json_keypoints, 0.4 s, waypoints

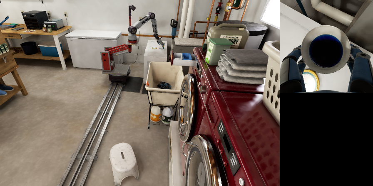R 832 361 706, 50 33 -80, 56 -83 1, 108, tips 19 -63 149, 18 60 149, -18 60 149, -18 -61 149. Base. Camera 785 -2913 1785, -10 81 -58, 99 12 1
{"arm": {"points": [772.1, 320.9, 801.9, 796.1, 413.5, 705.4, 867.6, 307.8, 706.1], "thumb": [18.6, -63.2, 148.6], "index": [18.4, 60.4, 148.9], "middle": [-18.4, 60.1, 148.8], "ring": [-18.4, -60.8, 149.0]}, "base": [0.0, 0.0, 0.000]}

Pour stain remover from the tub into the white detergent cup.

{"arm": {"points": [780.9, 326.7, 788.9, 801.5, 424.8, 692.5, 880.2, 308.5, 693.3], "thumb": [18.6, -68.5, 147.1], "index": [18.4, 67.9, 146.6], "middle": [-18.4, 68.4, 146.5], "ring": [-18.4, -68.4, 146.7]}, "base": [0.1, -0.4, 0.000]}
